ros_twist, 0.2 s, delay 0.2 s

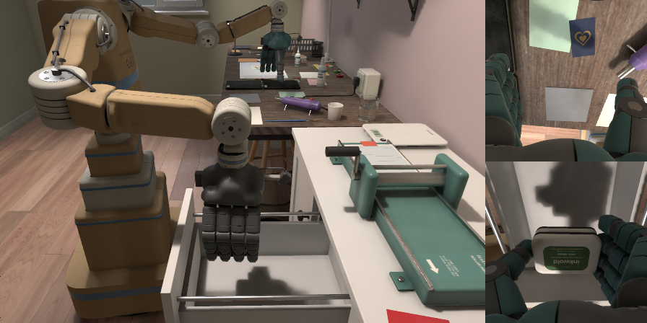R 387 -683 765, 0 1 -100, -21 -98 -1, 92, tips 0 -60 180, 43 57 183, 14 57 183, -14 57 183, -43 57 183. L 713 281 884, 0 0 -100, 0 -100 0, 156, tips 0 97 180, 43 -93 183, 14 -93 183, -14 -93 183, -43 -93 183. Camera 316 -1269 1260, 13 87 -47, 99 -15 0

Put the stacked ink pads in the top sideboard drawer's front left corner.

right_twist: {linear: {x: -0.022, y: 0.017, z: -0.109}, angular: {x: 0.01, y: 0.01, z: 0.35}}
right_gripper: {position: 0.077}
right_thumb: {thumb_x: 0.000, thumb_y: 0.000, thumb_z: 0.000}
right_index: {index_x: 0.000, index_y: 0.000, index_z: 0.000}
right_middle: {middle_x: 0.000, middle_y: 0.000, middle_z: 0.000}
right_ring: {ring_x: 0.000, ring_y: 0.000, ring_z: 0.000}
right_little: {little_x: 0.000, little_y: 0.000, little_z: 0.000}
left_twist: {linear: {x: 0.000, y: 0.000, z: 0.000}, angular: {x: 0.00, y: 0.00, z: 0.00}}
left_gripper: {position: 0.156}
left_thumb: {thumb_x: 0.000, thumb_y: 0.000, thumb_z: 0.000}
left_index: {index_x: 0.000, index_y: 0.000, index_z: 0.000}
left_middle: {middle_x: 0.000, middle_y: 0.000, middle_z: 0.000}
left_ring: {ring_x: 0.000, ring_y: 0.000, ring_z: 0.000}
left_little: {little_x: 0.000, little_y: 0.000, little_z: 0.000}
